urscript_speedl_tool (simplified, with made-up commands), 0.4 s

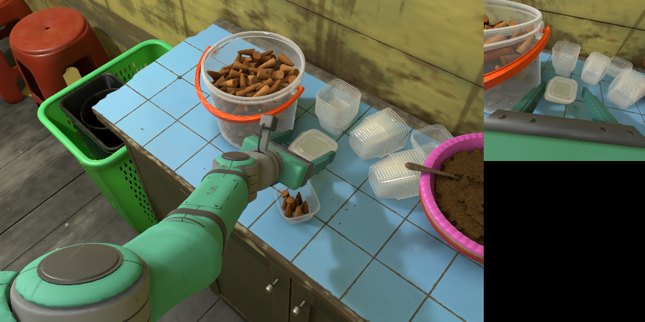R 91 742 613, 52 54 67, 79 0 -61, 93. Camera 793, -5 79 62, 100 7 0

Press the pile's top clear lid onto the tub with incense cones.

speedl(in_tool([0.003, 0.000, 0.053, 0.00, 0.02, -0.01]), a=5)
rq_move(78)
